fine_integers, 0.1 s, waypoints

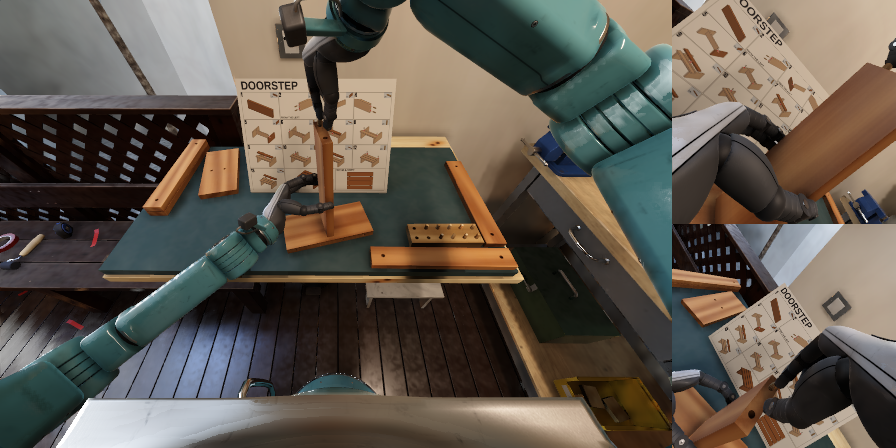R 505 20 329, 5 3 -100, 91 41 6, 7, tips 15 32 124, 15 63 125, 7 44 74. L 497 29 164, 26 -97 0, -97 -26 0, 68, tips 15 -5 124, 21 -88 126, 4 -89 125. Base. Head 0 52. Camera 133 0 509, 62 0 -78, 0 -100 0
50527,1985,32858,16843,26184,817,679,1492,3157,12439,1523,6286,12495,666,4386,7441,49732,2861,16424,14015,-10751,13995,6833,1513,-523,12448,2126,-8822,12554,375,-8891,12507,0,0,0,-15,8990

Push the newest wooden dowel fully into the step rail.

50254,1743,30479,16808,26551,20,615,1507,3236,12447,1506,6003,12515,663,4387,7432,49726,2867,16598,13999,-10765,13982,5369,2000,-5006,11452,2010,-5760,12127,423,-7236,12302,-11,9,-1,81,8809
